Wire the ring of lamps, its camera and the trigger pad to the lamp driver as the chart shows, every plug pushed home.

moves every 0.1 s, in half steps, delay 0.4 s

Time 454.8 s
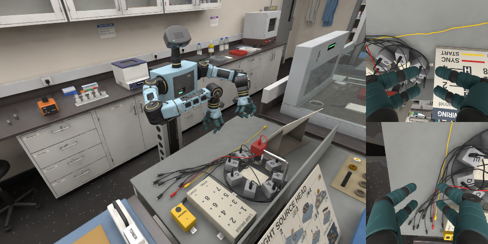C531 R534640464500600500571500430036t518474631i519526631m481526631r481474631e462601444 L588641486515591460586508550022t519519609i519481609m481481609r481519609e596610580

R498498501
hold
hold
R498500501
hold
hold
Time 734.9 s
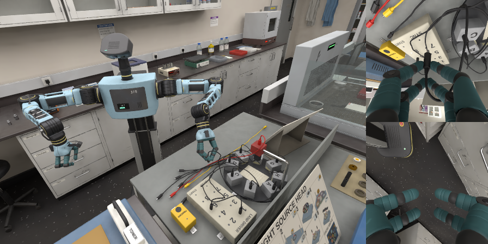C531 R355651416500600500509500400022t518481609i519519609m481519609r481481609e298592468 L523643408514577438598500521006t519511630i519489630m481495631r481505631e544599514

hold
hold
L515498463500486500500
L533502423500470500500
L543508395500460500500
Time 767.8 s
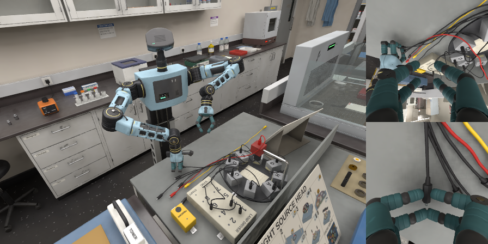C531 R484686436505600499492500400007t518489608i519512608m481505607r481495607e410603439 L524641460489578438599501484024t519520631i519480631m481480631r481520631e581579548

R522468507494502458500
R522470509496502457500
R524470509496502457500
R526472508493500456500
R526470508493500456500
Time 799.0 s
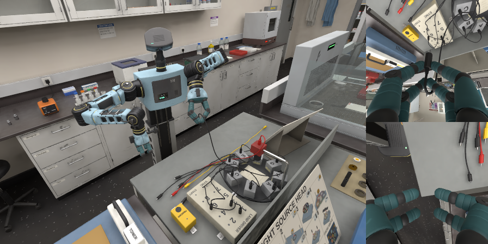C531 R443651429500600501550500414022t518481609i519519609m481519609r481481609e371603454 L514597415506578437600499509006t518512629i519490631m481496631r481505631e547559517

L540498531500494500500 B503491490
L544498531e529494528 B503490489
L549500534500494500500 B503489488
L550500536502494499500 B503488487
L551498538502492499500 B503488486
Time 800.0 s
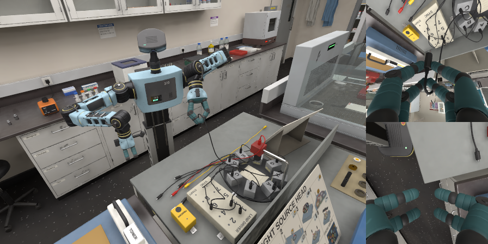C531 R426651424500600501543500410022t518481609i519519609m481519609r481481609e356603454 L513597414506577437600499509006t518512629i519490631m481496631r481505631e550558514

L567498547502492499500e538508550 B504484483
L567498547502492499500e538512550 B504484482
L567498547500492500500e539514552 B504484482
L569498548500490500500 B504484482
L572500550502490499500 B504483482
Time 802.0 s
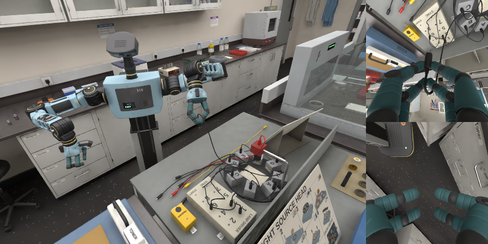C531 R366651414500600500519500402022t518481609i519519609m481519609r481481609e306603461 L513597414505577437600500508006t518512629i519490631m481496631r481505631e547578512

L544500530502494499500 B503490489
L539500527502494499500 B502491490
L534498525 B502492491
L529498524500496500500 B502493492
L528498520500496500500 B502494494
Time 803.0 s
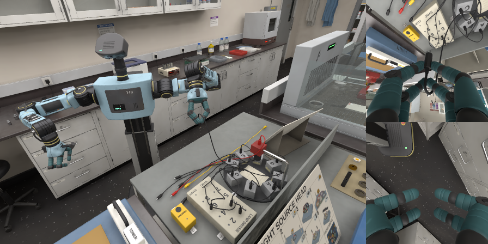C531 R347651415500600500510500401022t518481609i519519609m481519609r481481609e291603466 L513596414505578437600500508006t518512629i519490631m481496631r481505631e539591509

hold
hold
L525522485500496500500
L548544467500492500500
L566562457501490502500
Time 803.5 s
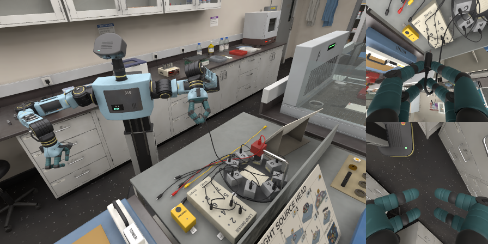C531 R345651415500600500509500400022t518481609i519519609m481519609r481481609e289603467 L514596414506577437600499509006t518512629i519490631m481496631r481505631e537593509

L569566454500490500500
L564566453500490500500
L556566454498490501500
L545566453498490501500
L538566451497490499500
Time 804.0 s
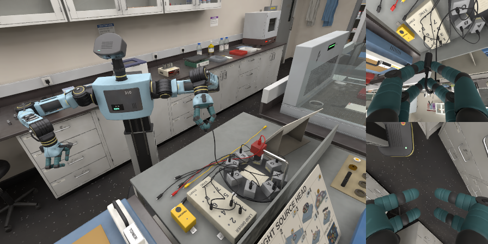C531 R345651415500600500509500400022t518481609i519519609m481519609r481481609e289603467 L521603410508578438599500512006t518512629i519490631m481496631r481505631e537594509

L531568449499490498500
L527568449499492498500
L523566448499492498500
L517562450497494499500
L508554449497494499500
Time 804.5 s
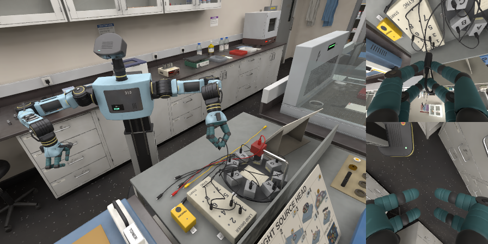C531 R345651415500600500509500400022t518481609i519519609m481519609r481481609e289603467 L534618398512578438598500520006t518512629i519490631m481496631r481505631e537593506

L497548448
L485540448500496500500
L476532447
L469528447
L467526446
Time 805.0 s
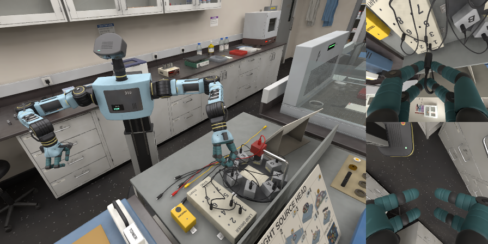C531 R345651415500600500509500400022t518481609i519519609m481519609r481481609e289603467 L539633386516578439597500525006t518512629i519490631m481496631r481505631e536590496

L467526446
L467524446
L467524446e464496436
L468524450
L478516465
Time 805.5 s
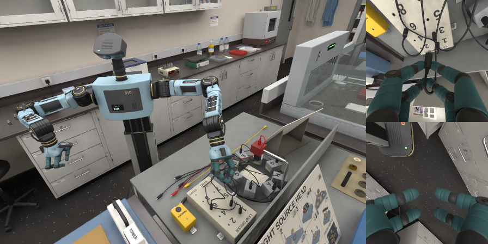C531 R345651415500600500509500400022t518481609i519519609m481519609r481481609e289603467 L535641373517578440596500527006t518512629i519490631m481496631r481505631e532587482

hold
hold
hold
hold
hold
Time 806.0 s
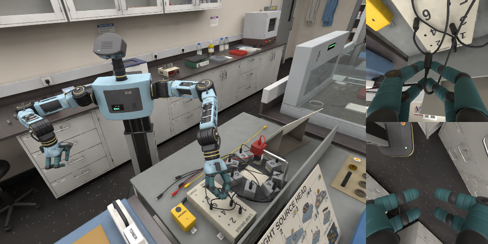C531 R345651415500600500509500400022t518481609i519519609m481519609r481481609e289603467 L528647361517578440596500527006t518512629i519490631m481496631r481505631e525587469

L496498501
L496498501
hold
hold
hold
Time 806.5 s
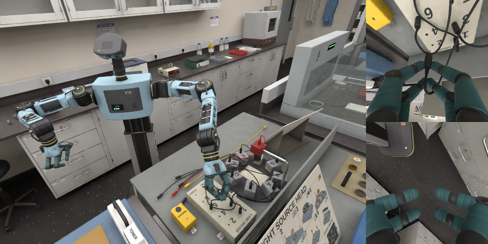C531 R345651415500600500509500400022t518481609i519519609m481519609r481481609e289603467 L528647361517578439596500527006t518512629i519490631m481496631r481505631e525587469

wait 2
L501486491498500501500
L504476480
L510474467496500506500
L512484460493500511500
L514500459492500513500
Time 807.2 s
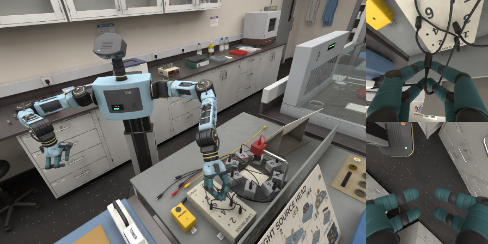C531 R345651415500600500509500400022t518481609i519519609m481519609r481481609e289603467 L528646360517578439596500527006t518512629i519490631m481496631r481505631e524587469

L513512464492500513500
L512524473493500511500
L507532483496500508500
L504540492
L499544503498500501500
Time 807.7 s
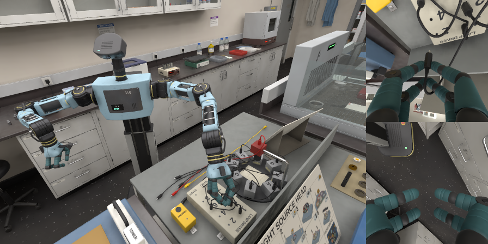C531 R345651415500600500509500400022t518481609i519519609m481519609r481481609e289603467 L530644352512576437596507527006t518512629i519490631m481496631r481505631e521589464

L498544511
L497540516
L496532520
L493528523e510498511
L493522528
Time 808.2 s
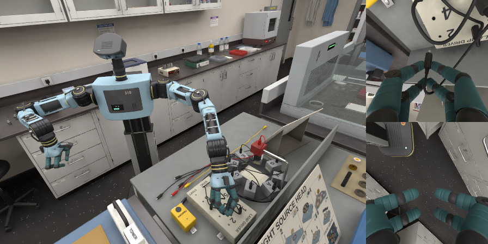C531 R345651415500600500509500400022t518481609i519519609m481519609r481481609e289603467 L531653349508576435596512526006t518512629i519490631m481496631r481505631e517595459

L493516530
L492510532
L491508530
L493504522
hold
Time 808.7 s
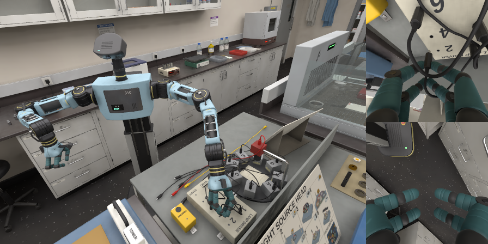C531 R345651415500600500509500400022t518481609i519519609m481519609r481481609e289603467 L530660353508575435596512526006t518512629i519490631m481496631r481505631e520596462

hold
hold
L501504502
L501510502
L501512502502500499500
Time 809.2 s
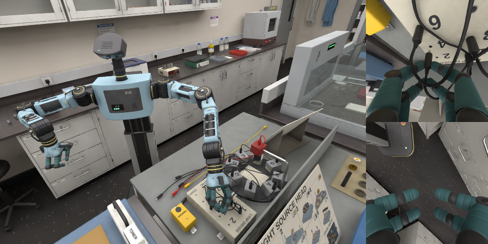C531 R345651415500600500509500400022t518481609i519519609m481519609r481481609e289603467 L529661357508575435596512526006t518512629i519490631m481496631r481505631e523595466

L501512502
L500510500
L501508497
L501506496
L500504494
L502504493
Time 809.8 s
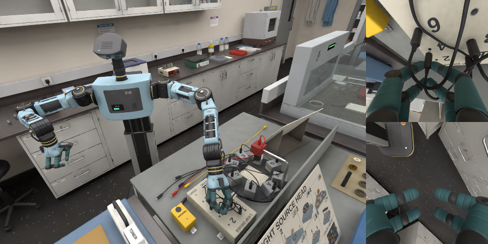C531 R345651415500600500509500400022t518481609i519519609m481519609r481481609e289603467 L529663357508576435596512526006t518512629i519490631m481496631r481505631e523596465

L500504494
L501506497
L500506500
L499508503
L499510504
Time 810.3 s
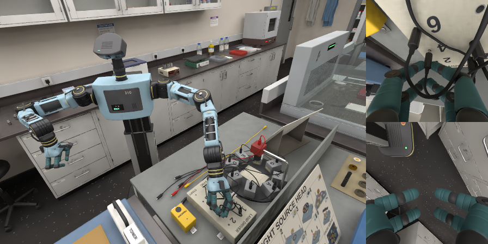C531 R345651415500600500509500400022t518481609i519519609m481519609r481481609e289603467 L529665355508576436596512526006t518512629i519490631m481496631r481505631e521598463

L499510504
L499510504
hold
hold
hold
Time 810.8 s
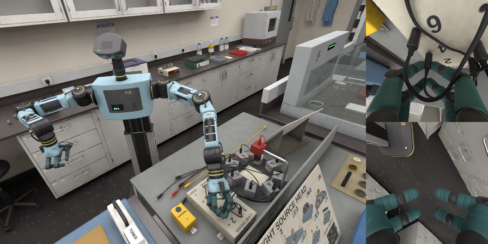C531 R345651415500600500509500400022t518481609i519519609m481519609r481481609e289603467 L529666355508576435596512526006t518512629i519490631m481496631r481505631e520598463

L501512502
L501518502
L500522500
L502524499
hold
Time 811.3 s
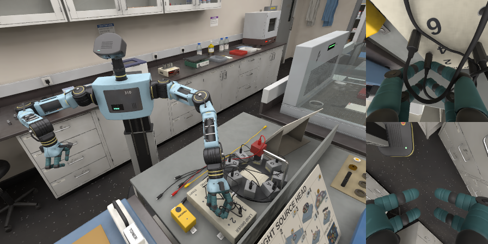C531 R345651415500600500509500400022t518481609i519519609m481519609r481481609e289603467 L529667355509576435596512526006t518512629i519490631m481496631r481505631e520599463

hold
L501510502
L501506504
L501500504
L501496504
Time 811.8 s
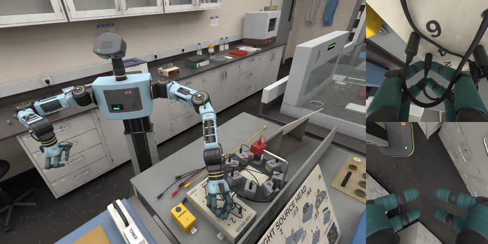C531 R345651415500600500509500400022t518481609i519519609m481519609r481481609e290603467 L529668355508576435596512526006t518512629i519490631m481496631r481505631e520600462

hold
L499494504
hold
hold
hold
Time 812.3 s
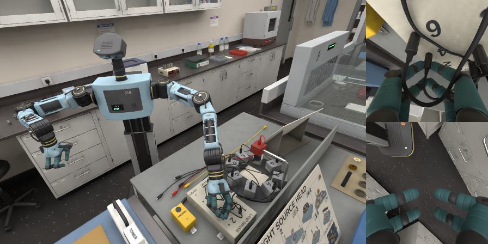C531 R345651415500600500509500400022t518481609i519519609m481519609r481481609e289603467 L529668355508576436596512526006t518512629i519490631m481496631r481505631e520599463

L499498504t500480490i500533477m500533474r500466474
Lt500497498i500512492m500510491r500489491
Lt500517502i500484500m500479500r500520500
Lt500525502i500474500m500468500r500531500
Lt500525501i500470500m500470501
L499500503t500512500i500482500
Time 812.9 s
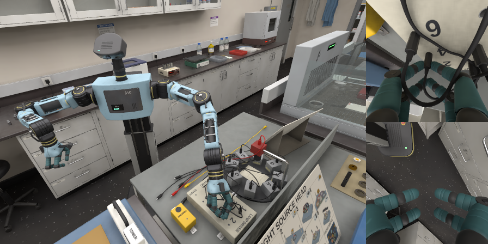C531 R345651415500600500509500400022t518481609i519519609m481519609r481481609e289603467 L529668355508576435596512526006t519512629i519490631m481496631r481505631e521599463

Lt500503500i500493500r500508500
Li500500501
hold
Li500501500
hold
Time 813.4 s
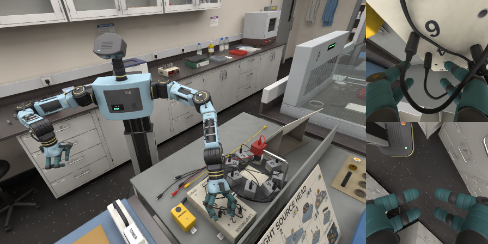C531 R345651415500600500509500400022t518481609i519519609m481519609r481481609e289603467 L529668355508576435596512526059t519538631i519462631m481465631r481535631e521599463

hold
L498498507
L496496514
L494496521e510484509
L493494528
L493488534
L492482539
L493474541
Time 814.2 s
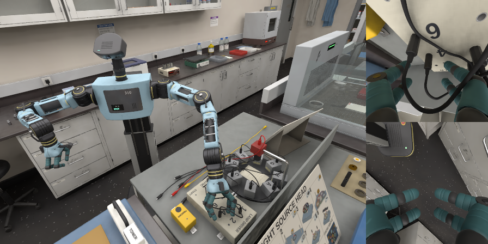C531 R345651415500600500509500400022t518481609i519519609m481519609r481481609e289603467 L529668357509576435596512526058t519537631i519463631m481463631r481537631e522598464

L494468540
L495458542
L497450541
L498438539
L499434534
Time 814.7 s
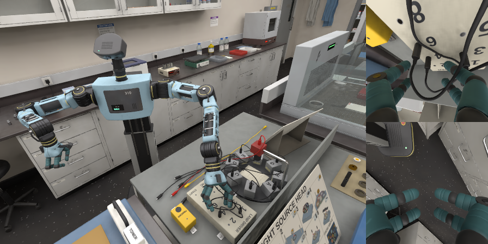C531 R345651415500600500509500400022t518481609i519519609m481519609r481481609e289603467 L527664364509576435596511526058t519537631i519463631m481463631r481537631e526594470

L499450523
hold
hold
hold
hold
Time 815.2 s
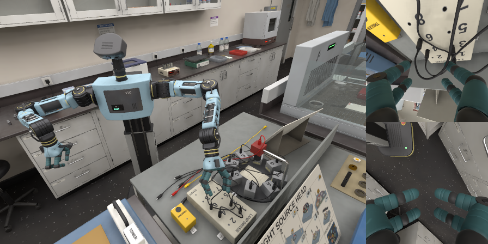C531 R345651415500600500509500400022t518481609i519519609m481519609r481481609e289603467 L527652372509576435596512526058t519537631i519463631m481463631r481537631e532591481

hold
R519474500500486500500 L499484509t500494500i500506500m500506500r500494500
R539448497500472500500 L499468515t500488500i500512500m500512500r500488500
R554430492500464500500 L499448522t500488500i500512500m500512500r500488500
R557428493500462500500 L496434527t500488500i500512500m500512500r500488500
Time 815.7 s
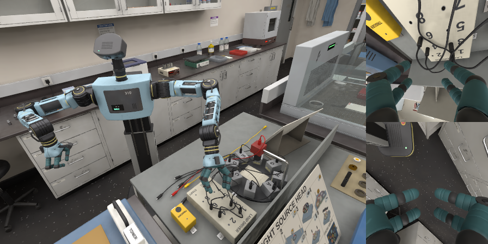C531 R345651415500600500509500400022t518481609i519519609m481519609r481481609e289603467 L527650373508576435596512526058t519537631i519463631m481463631r481537631e532590483

R557428493500462500500 L496422531t500496499i500506499m500506499r500493498e508484531
R553432495498464501500e540480444 L489418535t500487496i500520494m500520494r500480493
R537454498498476501500e526480464 L457426534502508499500t500496499i500505499m500505499r500494498
R517478501500488500500 L421440529501516497500t500490497i500514495m500514495r500485495
L395450527501520497500t500504502i500493503m500493503r500507503
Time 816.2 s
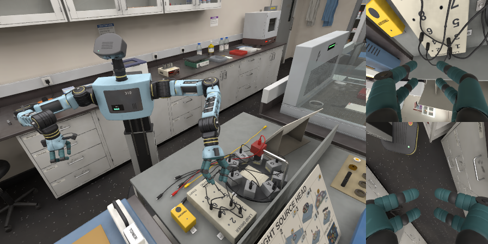C531 R355639413500600501531500405022t518481609i519519609m481519609r481481609e294603459 L527641377509576435596512526030t519523631i519476631m481477631r481523631e534590487

L386454526499522496500i500493503
L386456526499522498500
L386458526499524498500
L386462526501524497500
L384468526501524497500e483468470
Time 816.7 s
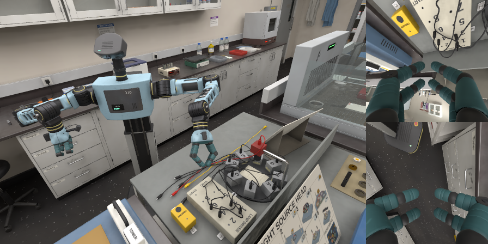C531 R361631413500600500545500411022t518481609i519519609m481519609r481481609e300600452 L513626383504576435598510518013t519516629i519486629m481486629r481513629e535587492

L381478528501524497500
L381486528499524498500
L381492528499524498500
L381496528499526498500
L381498530501526497500e465466453
